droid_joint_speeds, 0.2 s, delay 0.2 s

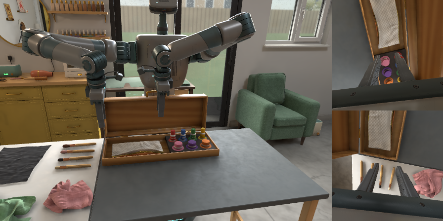R joints 109 55 -112 114 -73 87 -36, 491 -319 225, -22 0 -98, 98 1 -22, 47. L joints 110 6 -109 101 -57 71 -6, 456 -67 243, -25 -1 -97, -97 -1 25, 39. Torso joints 744. Base. Camera 1376 -188 600, -92 15 -36, 15 99 1

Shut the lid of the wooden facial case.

[0.17, 0.28, 0.07, 0.11, -0.05, 0.16, -0.13, 0.58, 0.28, 0.03, 0.18, 0.35, 0.11, -0.04, 0.33, 0.69, 0.000, 0.000, 0.000, 0.00]
